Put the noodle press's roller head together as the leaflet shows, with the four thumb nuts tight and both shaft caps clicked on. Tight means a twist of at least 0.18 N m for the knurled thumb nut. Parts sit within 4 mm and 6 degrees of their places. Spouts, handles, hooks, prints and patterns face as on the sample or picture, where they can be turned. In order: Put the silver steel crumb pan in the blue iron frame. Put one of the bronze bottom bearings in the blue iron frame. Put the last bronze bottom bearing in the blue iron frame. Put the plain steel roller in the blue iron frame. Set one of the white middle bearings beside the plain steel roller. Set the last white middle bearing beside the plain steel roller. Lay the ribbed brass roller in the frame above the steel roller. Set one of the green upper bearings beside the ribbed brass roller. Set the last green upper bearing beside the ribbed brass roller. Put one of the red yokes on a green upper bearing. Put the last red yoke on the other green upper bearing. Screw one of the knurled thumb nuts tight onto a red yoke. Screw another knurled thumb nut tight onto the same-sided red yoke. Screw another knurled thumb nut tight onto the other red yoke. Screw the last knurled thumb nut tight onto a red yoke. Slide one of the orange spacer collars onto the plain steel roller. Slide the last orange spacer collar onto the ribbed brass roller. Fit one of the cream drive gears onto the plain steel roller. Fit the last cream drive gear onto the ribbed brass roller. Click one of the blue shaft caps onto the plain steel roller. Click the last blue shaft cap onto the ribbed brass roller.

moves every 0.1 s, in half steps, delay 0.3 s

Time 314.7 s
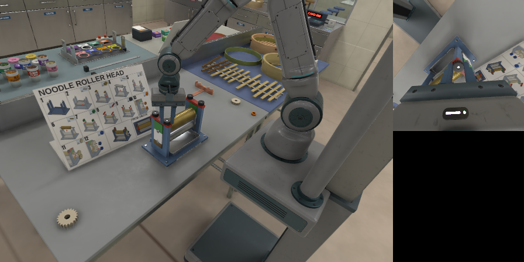C539 R490637421501600500401501490026e549513418

R500500500500608500500
R500500500500606500500
R499500502500606500500
R500500500500600500510
R500500500502562501500
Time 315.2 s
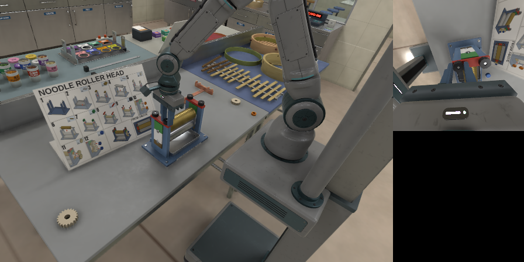C539 R490637421501600500438500578026e547513411

R502500501500524500500
R502498501500504500500
hold
R500500500
hold
